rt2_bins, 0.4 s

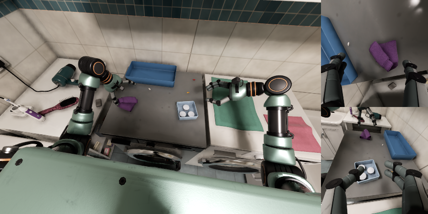R 517 -172 1034, 17 83 -53, 98 -8 19, 46, tips 0 -32 145, 12 31 147, -12 30 147. L 510 271 967, 26 -22 -94, -82 47 -33, 126, tips 0 75 146, 12 -74 146, -12 -74 146. Base. Head 9 57. Camera 122 10 1482, 53 8 -84, 15 -99 0

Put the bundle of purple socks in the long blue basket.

0 128 128 128 128 128 128 162 128 128 128 128 128 128 128 128 128 129 130 117 167 117 26 0 128 128 128 128 128 128 128 128 128 128 128 128 128 128
